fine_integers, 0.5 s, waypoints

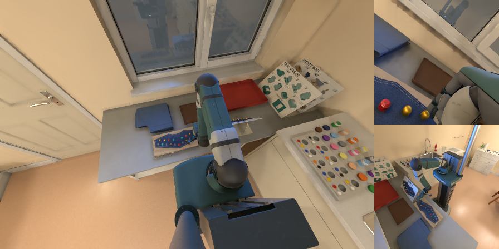R 446 22 56, 27 8 -96, 96 -9 27, 0, tips 21 44 80, 17 48 125, 6 43 74. Base. Camera 7 160 933, 50 -9 -86, -19 -98 0
44583,2237,5638,21950,20244,3874,0,2090,4439,8047,1714,4803,12461,608,4344,7419,0,0,0

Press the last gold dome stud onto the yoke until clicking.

44593,2183,4582,21936,20236,3873,0,2169,4476,8045,1728,4830,12430,610,4324,7499,2,0,3
